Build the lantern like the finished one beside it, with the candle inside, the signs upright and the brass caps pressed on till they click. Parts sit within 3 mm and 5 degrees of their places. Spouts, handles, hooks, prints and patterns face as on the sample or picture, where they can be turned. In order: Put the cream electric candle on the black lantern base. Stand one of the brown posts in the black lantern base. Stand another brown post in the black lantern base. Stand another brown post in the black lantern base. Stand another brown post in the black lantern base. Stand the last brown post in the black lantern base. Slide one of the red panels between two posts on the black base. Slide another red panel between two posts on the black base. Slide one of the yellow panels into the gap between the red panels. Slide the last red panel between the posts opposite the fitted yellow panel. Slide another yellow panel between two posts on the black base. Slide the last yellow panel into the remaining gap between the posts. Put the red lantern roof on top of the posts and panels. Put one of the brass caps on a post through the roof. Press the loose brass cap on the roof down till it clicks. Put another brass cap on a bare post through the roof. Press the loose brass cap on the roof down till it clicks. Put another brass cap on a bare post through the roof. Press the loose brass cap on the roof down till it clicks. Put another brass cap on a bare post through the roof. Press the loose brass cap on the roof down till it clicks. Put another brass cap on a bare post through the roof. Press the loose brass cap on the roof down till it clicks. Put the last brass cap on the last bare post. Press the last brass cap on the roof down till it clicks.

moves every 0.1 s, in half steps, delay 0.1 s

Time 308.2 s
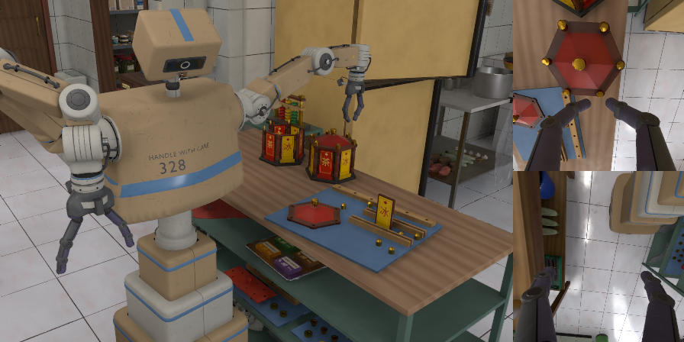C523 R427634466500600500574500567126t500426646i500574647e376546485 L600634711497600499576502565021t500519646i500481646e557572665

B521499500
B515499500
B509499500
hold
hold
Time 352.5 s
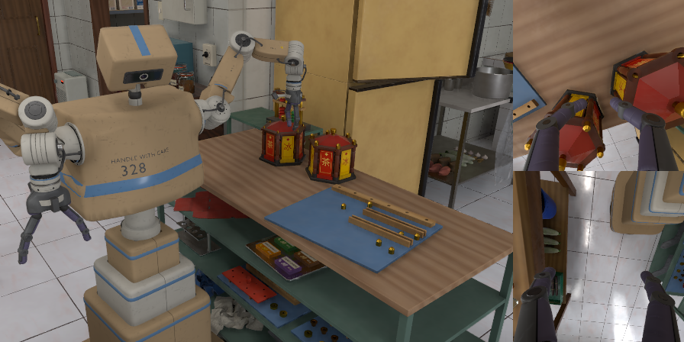C523 R392648496500600500574500567126t500426646i500574647e343558516 L543648724500600501470499595034t500526646i500475647e492568707

L522530402497502501500
L524528403e532508492
L527528402498502499500e538502482
L529528402e549510480
L533530404e559520479
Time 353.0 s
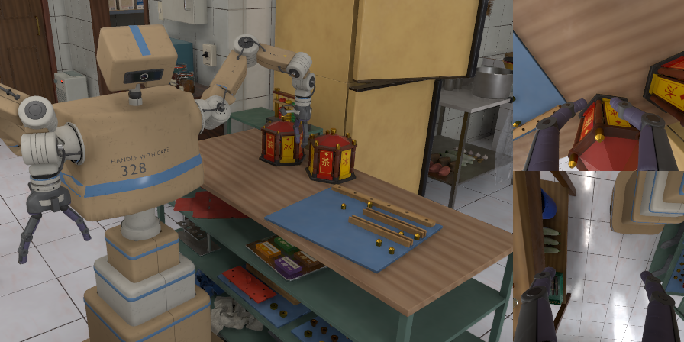C523 R393648496500600500574500567126t500426646i500574647e343558516 L550656698500600501471499596034t500526646i500475647e498571706

L537528409
L539528408
L543528411498502499500
L547528408
L547526411
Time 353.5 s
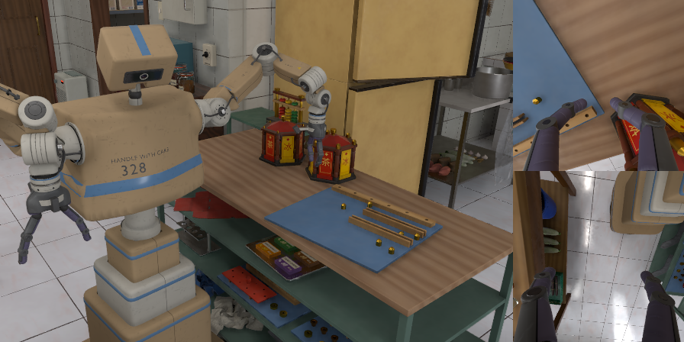C523 R392648496500600500574500567126t500426646i500574647e343558516 L562664672499600501471499596034t500526646i500475647e517577697

L548526410
L550526411
L550526411
L548530414
L544534419497502498500
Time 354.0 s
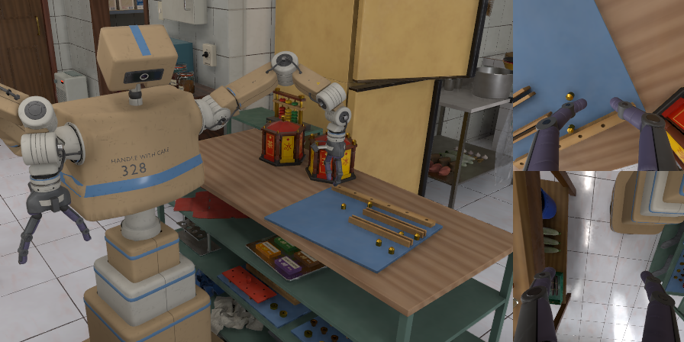C523 R393648496500600500574500567126t500426646i500574647e343558517 L575673648499600501471499596034t500526646i500475647e532581675

L533534440
L517530468
L507520490499502497500
hold
hold
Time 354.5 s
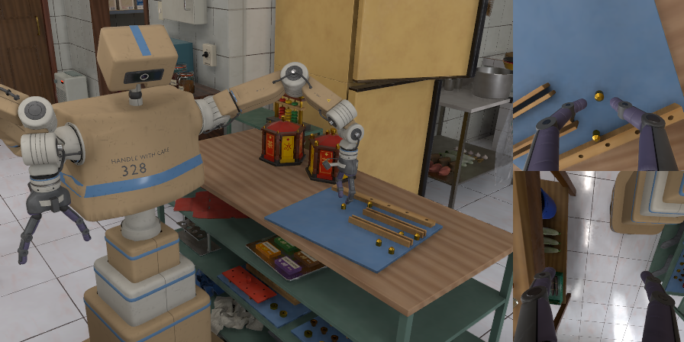C523 R392648496500600500574500567126t500426646i500574647e342558517 L583682635499600500472499596034t500526646i500475647e538587660

L497496501
hold
hold
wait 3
L498508503
L498522506
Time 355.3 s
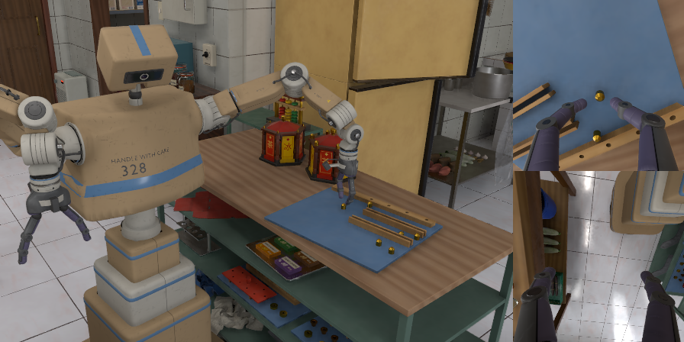C523 R392648496500600500574500567126t500426646i500574647e343558517 L583682635500600500472500596034t500526646i500475647e538587661

L499528504
L499526502
L499514502
hold
hold
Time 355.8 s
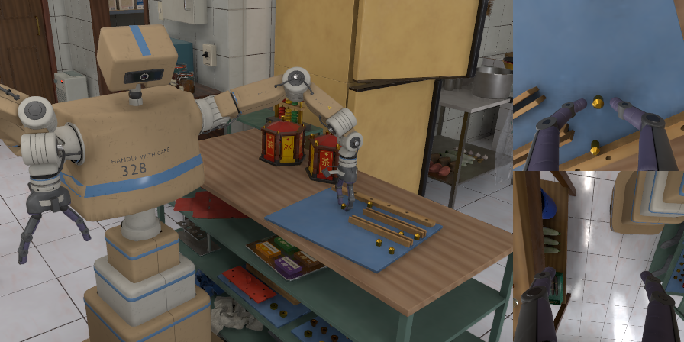C523 R393648496500600500574500567126t500426646i500574647e343558517 L583689636500600500472500596034t500526646i500475647e539590660

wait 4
Lt500488500i500512500
hold
Lt500489500i500512500
Lt500497499i500505498
Lt500494497i500509496
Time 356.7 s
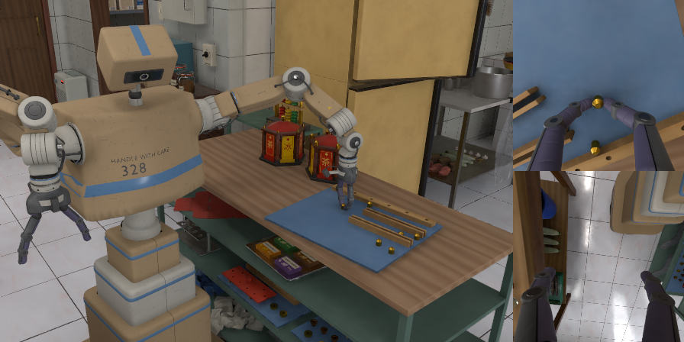C523 R392648496500600500574500567126t500426646i500574647e343558517 L583689636500600500472500596014t500515646i500484647e539590660

Lt500491496i500513494
L497488501i500512496
L497472501t500492497
L488460518
L474454550
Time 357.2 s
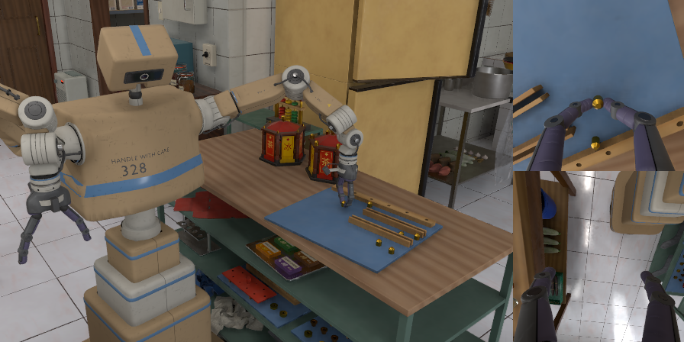C523 R393648496500600500574500567126t500426646i500574647e342558517 L583685636500600500473500596012t500514645i500486646e539589661

L462456575
L456460588
L451464595e458486592
L450466594e452490586
L450464594e448492578
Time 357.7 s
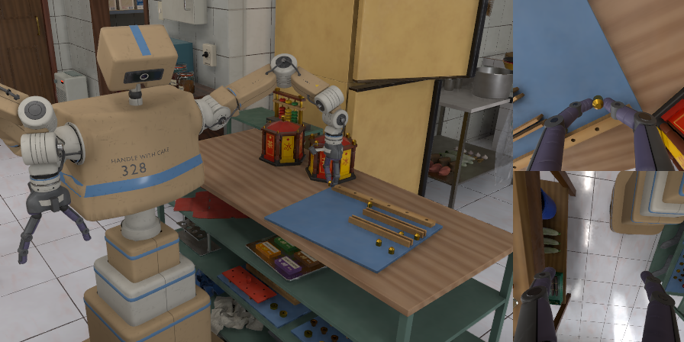C523 R392648496500600500574500567126t500426646i500574647e343558517 L572675657501600499473501596012t500514645i500486646e530584683

L450464597502500501500e442486569
L449464598e435474558
L447464597
L448464595
L449462598
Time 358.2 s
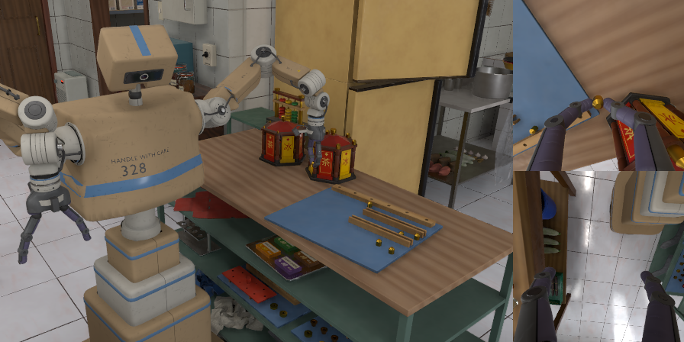C523 R392648496500600500574500567126t500426646i500574647e343559517 L559667682501600499473501596012t500514645i500486646e513579702

L451464595
L450464597
L450464597
L452464593
L452464593
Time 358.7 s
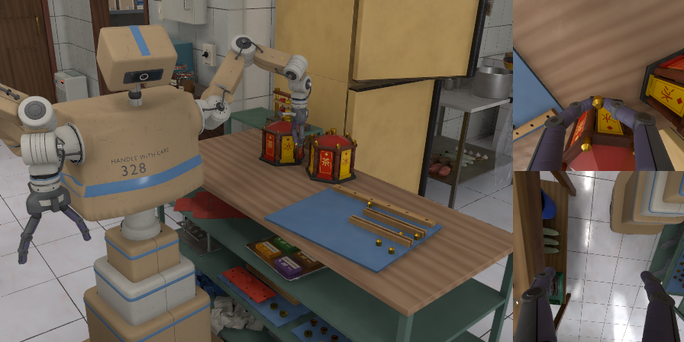C523 R392648496500600500574500567126t500426646i500574647e343558517 L546658708500600499473501596012t500514645i500486646e494572708

L452464593
L451464595
L451466592
L451464592
L451464595
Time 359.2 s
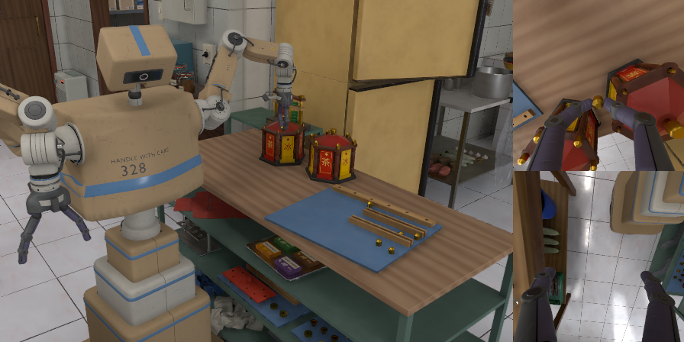C523 R392648496500600500574500567126t500426646i500574647e343558516 L533649733500600499473501596012t500514645i500486646e484567708

L451468595
L455474590
L462492575
L469518557
L481534536
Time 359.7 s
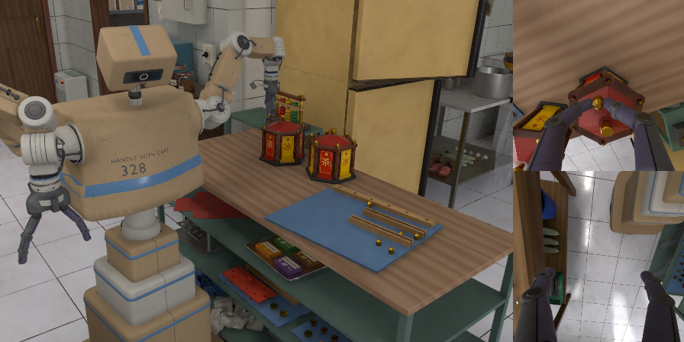C523 R392648496500600500574500567126t500426646i500574647e343558516 L522644756500600499473501596012t500514645i500486646e488568708

L490536515
L495526504
hold
hold
L498496499
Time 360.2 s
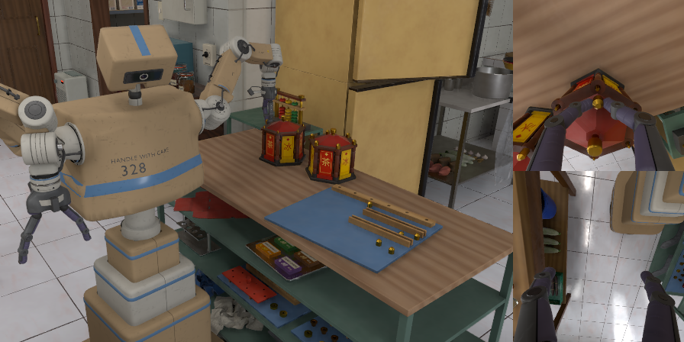C523 R392648496500600500574500567126t500426646i500574647e343558516 L520651759500600500473500596012t500514645i500486646e487573712

hold
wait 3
L489498498
L483500496
L482500495
L482498495
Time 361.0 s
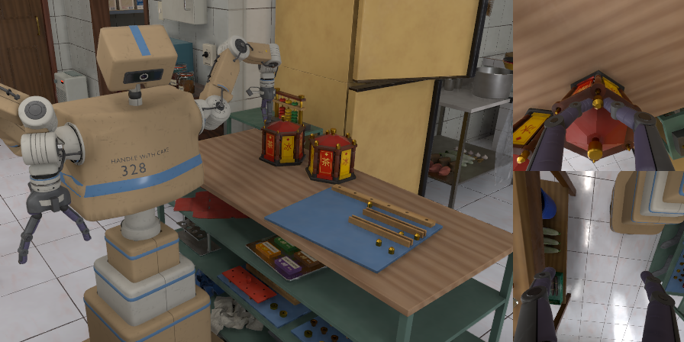C523 R392648496500600500574500567126t500426646i500574647e343558516 L518652759500600500473500596012t500514645i500486646e486572712

L488498497
L496500499
L497504501
L497506501
L498508499
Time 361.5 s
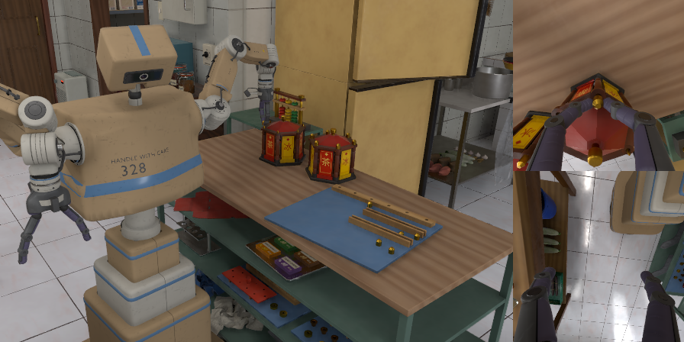C523 R392648496500600500574500567126t500426646i500574647e343558516 L516653758500600500473500596012t500514645i500486646e483572712

L498512499
hold
hold
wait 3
Lt500496499i500506498
Lt500499500i500501500
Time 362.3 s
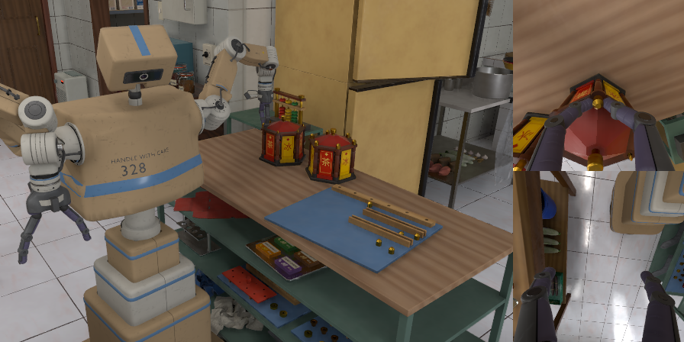C523 R392648496500600500574500567126t500426646i500574647e343558516 L516655758500600500473500596012t500514645i500486646e482573713

Lt500502500i500498500
Lt500504500i500496500
hold
hold
L497498501
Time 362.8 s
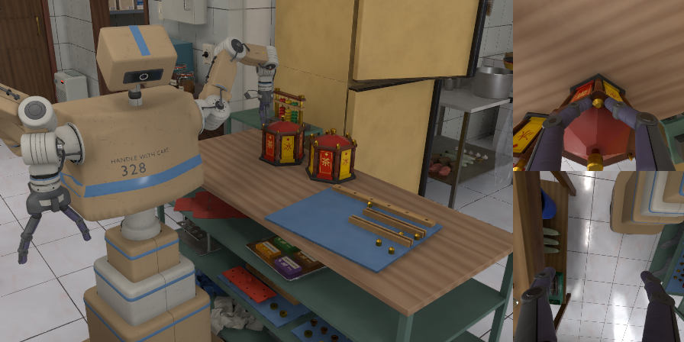C523 R392648496500600500574500567126t500426646i500574647e343558516 L516655758500600500473500596019t500518646i500482646e482573713

Lt500501500i500499500
hold
Lt500501500
L498492499
L498484499
L498476499
L498474499
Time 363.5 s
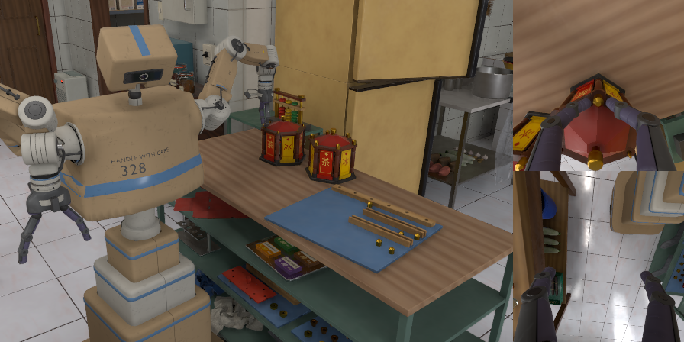C523 R392648496500600500574500567126t500426646i500574647e343558516 L516653758500600500473500596022t500520646i500481646e483572713

L497480498
hold
L497496501
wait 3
L499498502t500495500i500505500
L499500502
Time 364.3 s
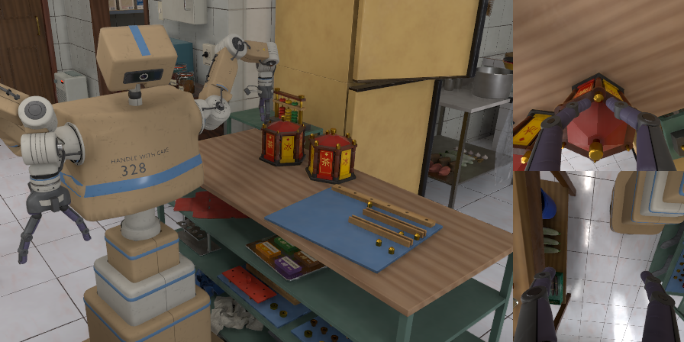C523 R392648496500600500574500567126t500426646i500574647e343558516 L516650758500600500473500596022t500520646i500481646e483571711

L499500502t500495500
Lt500495500i500505500
Lt500495500i500505500
Lt500495500i500505500
Lt500495500i500505500
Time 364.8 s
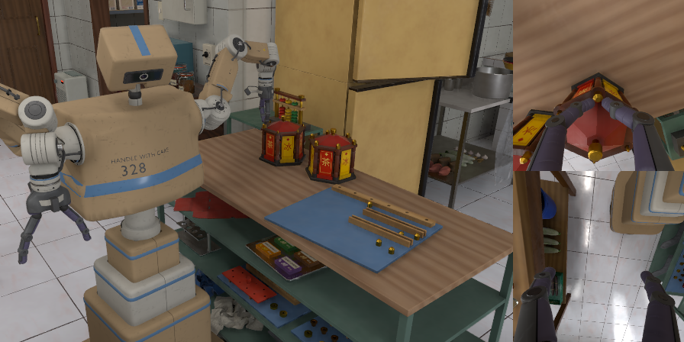C523 R392648496500600500574500567126t500426646i500574647e343558516 L516651758500600500473500596008t500512646i500487647e484571712

Lt500495500i500505500
Lt500495500i500505500
L498498499t500497499i500505498
L498504499t500485492i500522488
L497510501t500490495i500516492
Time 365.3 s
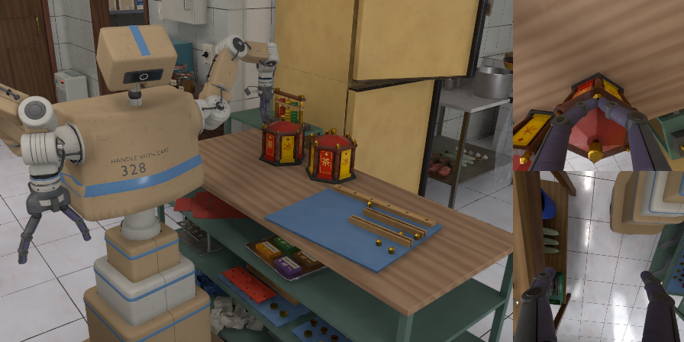C523 R392648496500600500574500567126t500426646i500574647e343558516 L517651758500600500473500596000t500506646i500492647e484571712

L497512501t500497499i500505498
L497518501t500495498i500509497
L499524502
L500528500
hold
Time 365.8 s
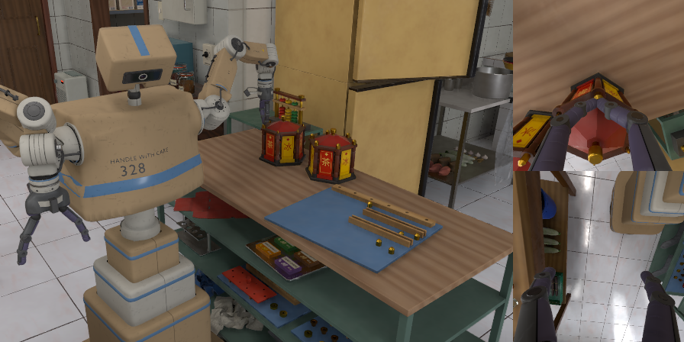C523 R392648496500600500574500567126t500426646i500574647e343558516 L516652758501600501472500596000t500505645i500493646e483572712

hold
L501528503
hold
hold
L502512501t500496499i500509497
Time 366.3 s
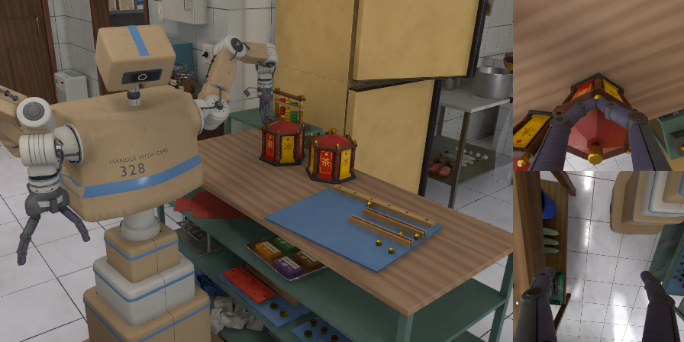C523 R392648496500600500574500567126t500426646i500574647e343558517 L516652758501600501472499596000t500505645i500493646e483572712

L502498501t500501500i500505498
L499498502t500508501i500496500
L497500501t500513501i500490500
L498504499t500512501i500488501
L498508499
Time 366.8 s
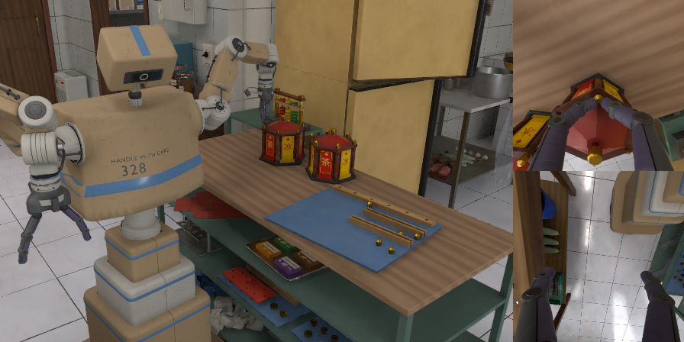C523 R392648496500600500574500567126t500426646i500574647e343559516 L516652758500600500473500596009t500514646i500488646e483572712

L497510501t500503500
L497510501
L497508501
L498506499
L498504499
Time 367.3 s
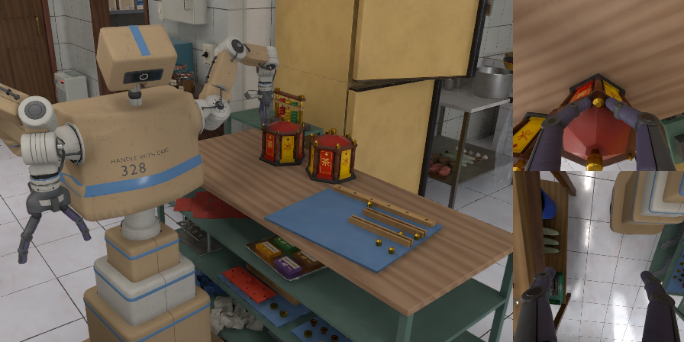C523 R392648496500600500574500567126t500426646i500574647e343558516 L516655758500600500473500596021t500519646i500481647e483573713

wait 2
Lt500499500i500501500
Lt500498499i500504499
hold
Lt500498500
Lt500499500
Lt500498501i500501501
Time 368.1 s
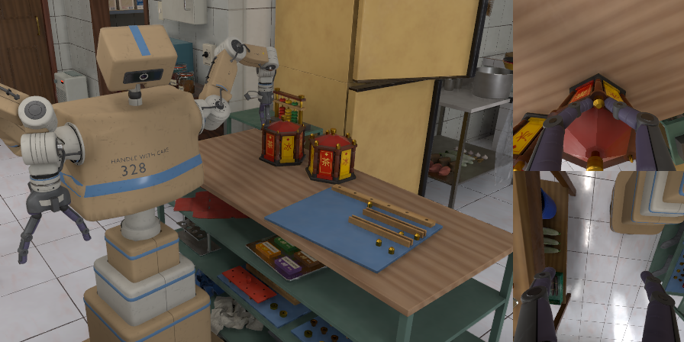C523 R392648496500600500574500567126t500426646i500574647e343558516 L517656758500600500473500596015t500517646i500485646e483574713

Lt500499500i500502500
hold
Lt500498499i500504499
L497494501
L497490501
L497486501
L498486499
hold
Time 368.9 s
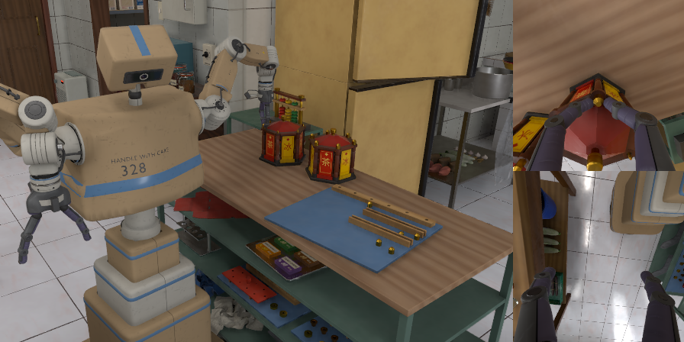C523 R392648496500600500574500567126t500426646i500574647e343558516 L517654758500600500473500596014t500516646i500485647e483573713

L497494501
hold
Li500503499
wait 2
L498488499i500501500
L498476499t500499500i500499500
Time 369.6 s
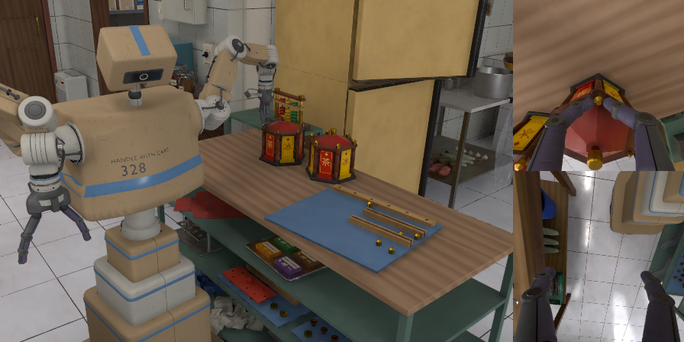C523 R392648496500600500574500567126t500426646i500574647e343558516 L517654758500600500473500596012t500515645i500487646e483573713

L497458501t500505500i500494500
L497446501t500508500i500490500
L498452499
L498468499t500504501
L497484501t500502501
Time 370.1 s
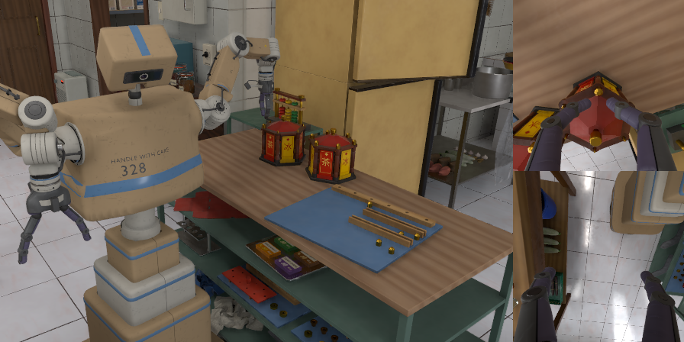C523 R392648496500600500574500567126t500426646i500574647e343558516 L517644758500600500473500596025t500521645i500480646e486568709

hold
hold
hold
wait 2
B504500500
B512499500
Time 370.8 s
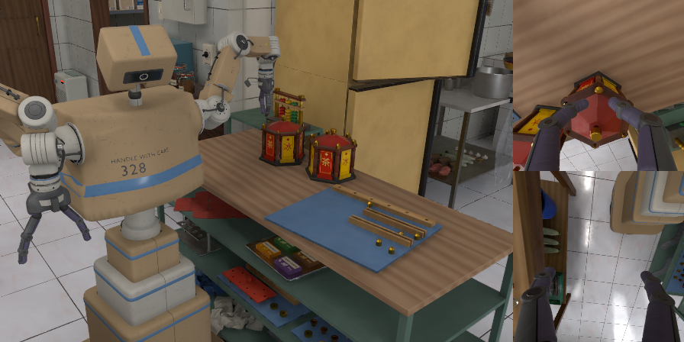C523 R392648496500600500574500567126t500426646i500574647e343558516 L517642758500600500473500596029t500523646i500477646e486568708

B521498500
B529497500
B535496500
B542495500
B547495500
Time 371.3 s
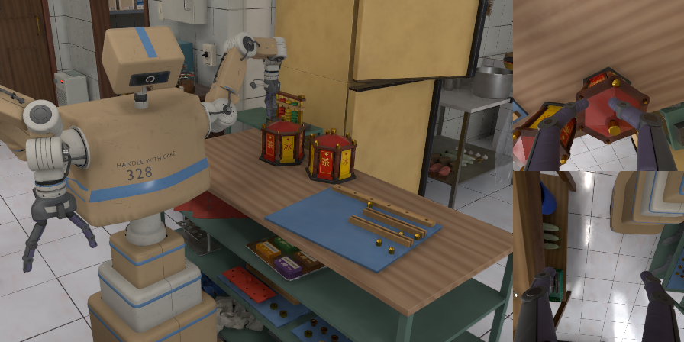C523 R400648487500600500574500567126t500426646i500574647e350559507 L524642749500600500473500596029t500523646i500477646e493568698

L501496496 B550494500
B553494499
B553494499
B552495500
B551495500
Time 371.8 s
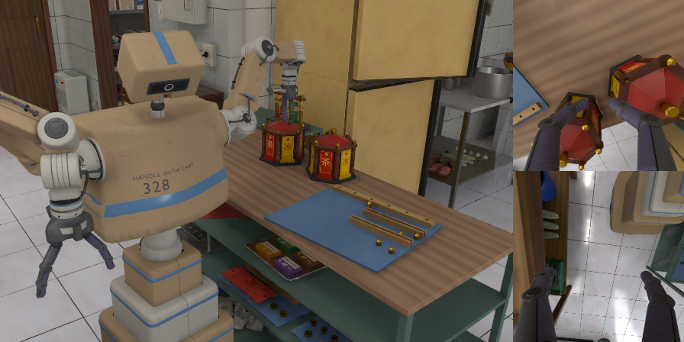C523 R416648464500600500574500567126t500426646i500574647e366558485 L540642726500600500473500596029t500523646i500477646e510568676

B546495500
B542495500
B535496500
B528497500
B520498500
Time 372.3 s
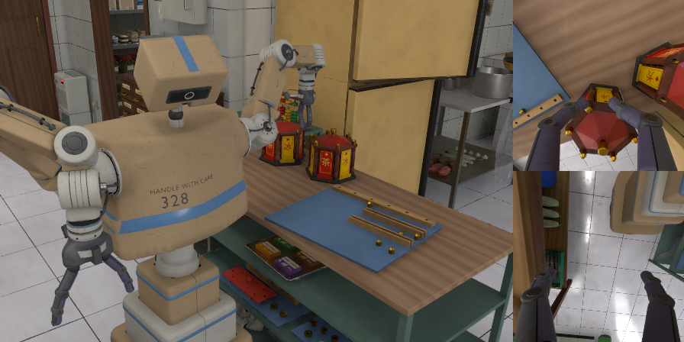C523 R430648444500600500574500567126t500426646i500574647e380558465 L554642706500600500473500596029t500523646i500477646e524568657

B512499500
hold
hold
hold
hold
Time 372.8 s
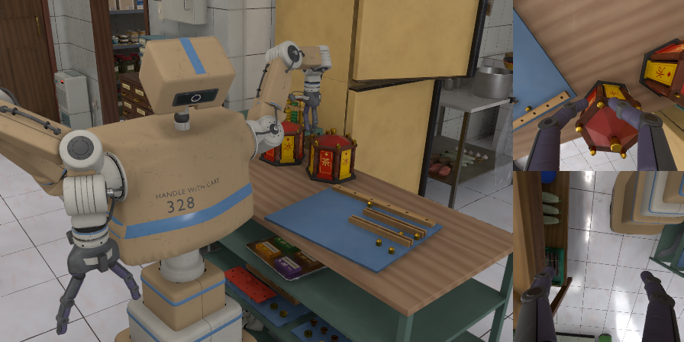C523 R433648440500600500574500567126t500426646i500574647e383558461 L558642702500600500473500596029t500523646i500477646e527568652

hold
hold
hold
L504500486
L514506468
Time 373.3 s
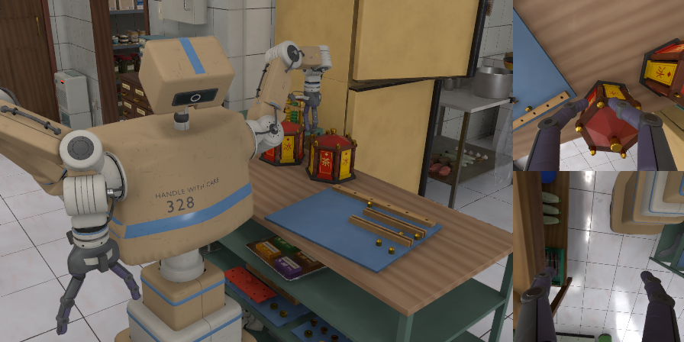C523 R433648440500600500574500567126t500426646i500574647e384558460 L558642702500600500473500596029t500523646i500477646e527568652

L527512446
L538518425e477502509
L544520412e480512516
L547520408
L547520408
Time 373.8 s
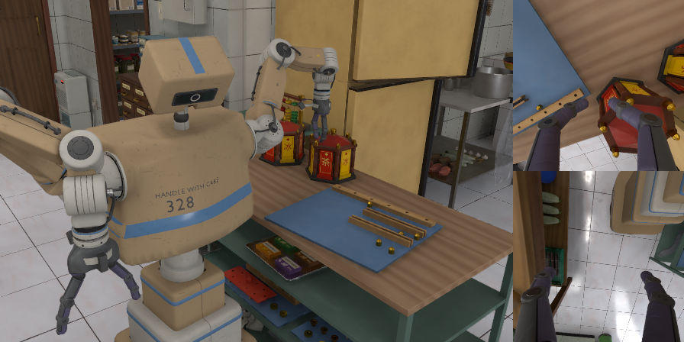C523 R433648440500600500574500567126t500426646i500574647e384558461 L566646686500600500473500596029t500523646i500477646e522567653

L545522410
L546522406
L545522407
L541522410
L538522407
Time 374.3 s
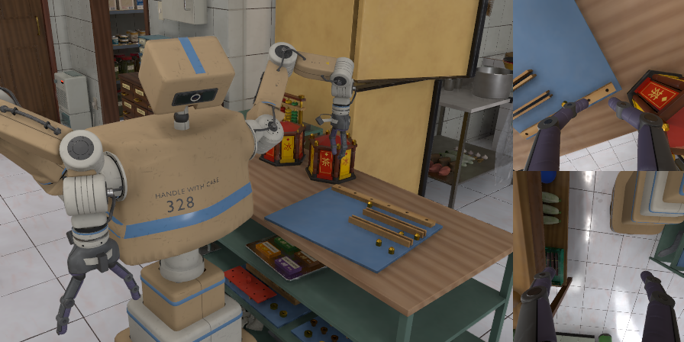C523 R433648440500600500574500567126t500426646i500574647e384558460 L580653661500600501473499596029t500523646i500477646e527571655

L536520406
L534520405e552502479
L533522404498502499500e555500472
L530522400
L528522401
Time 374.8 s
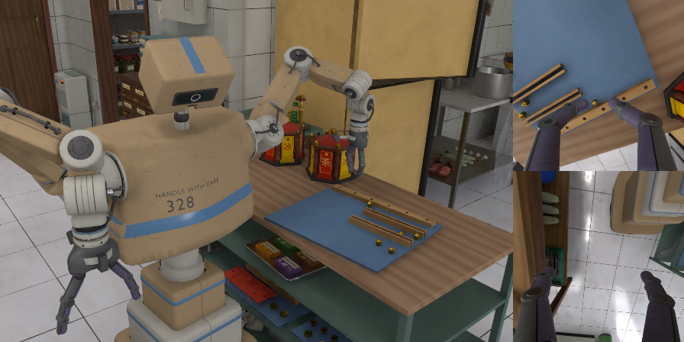C523 R433648440500600500574500567126t500426646i500574647e384558461 L590659636500600501473499596029t500523646i500477646e541573651

L524522403e562514464
L522522399e561506452
L519520400e560510449
L517520398e560516446
L516522397e558512435
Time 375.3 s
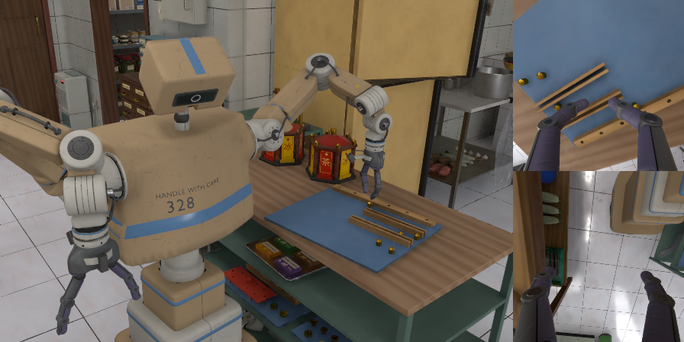C523 R433648440500600500574500567126t500426646i500574647e384559461 L598666608500600501474499596029t500523646i500477646e558576640

L514522399e553508427
L514520399e548506421
L514518399
L514520399
L513526405
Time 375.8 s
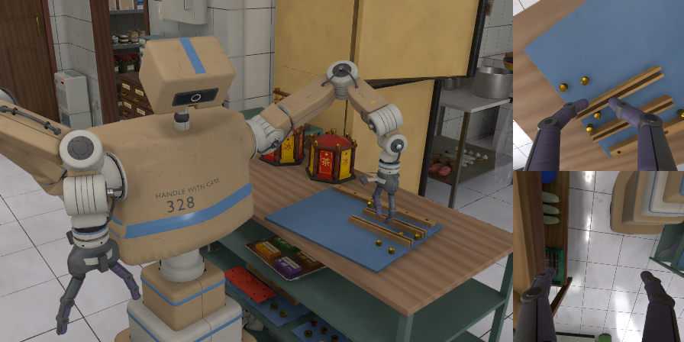C523 R433648440500600500574500567126t500426646i500574647e383558461 L602673581500600501473499596029t500523646i500477646e571578619

L510530420
L507530450
L504526479
L502514497
hold
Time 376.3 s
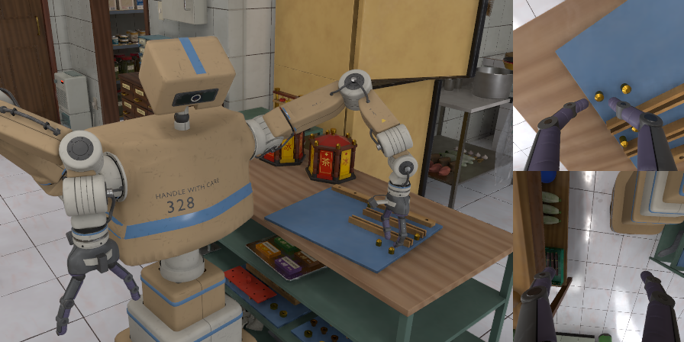C523 R433648440500600500574500567126t500426646i500574647e383558461 L605681563500600501473499596029t500523646i500477646e577581602

hold
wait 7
L499496502
hold
hold
L502510504
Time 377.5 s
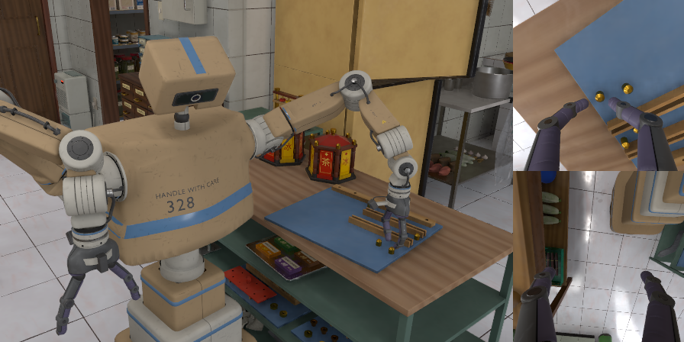C523 R433648440500600500574500567126t500426646i500574647e383558461 L605682563500600500474500596029t500523646i500477646e577581602

L503524507
L503530507
L499528504
L499516502
hold
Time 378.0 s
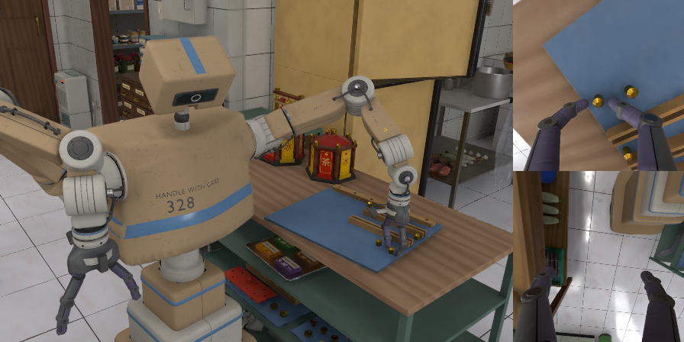C523 R433648440500600500574500567126t500426646i500574647e383558461 L606689564500600500474500596029t500523646i500477646e579585601

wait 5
Lt500489500i500511500
Lt500496499i500504499
Lt500493498i500509498
Lt500490496i500513495
hold
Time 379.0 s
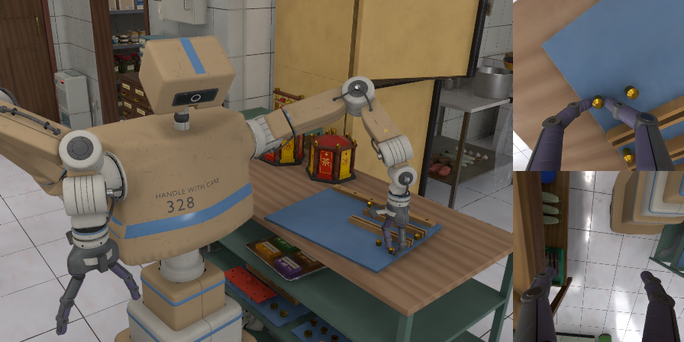C523 R433648440500600500574500567126t500426646i500574647e383558461 L606689564500600500474500596017t500517645i500484646e579585601

Lt500492498
L499488502i500510497
L499472502
L497446501
L497418501
